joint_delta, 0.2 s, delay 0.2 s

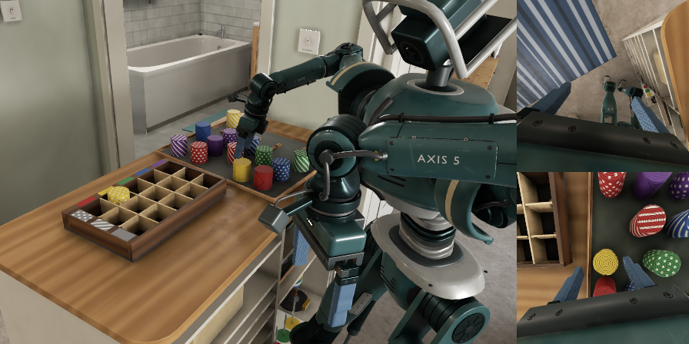R joints 80 118 -91 133 -105 71 56, 256 -484 109, 20 -15 -97, -61 -79 -1, 72. L joints -28 128 38 119 121 -78 48, 369 259 252, 0 0 -100, 0 -100 0, 110. Torso joints 428. Base. Camera 609 661 659, -30 -84 -46, -95 31 6

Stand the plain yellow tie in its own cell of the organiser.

R490500480497483478503500 B500500500
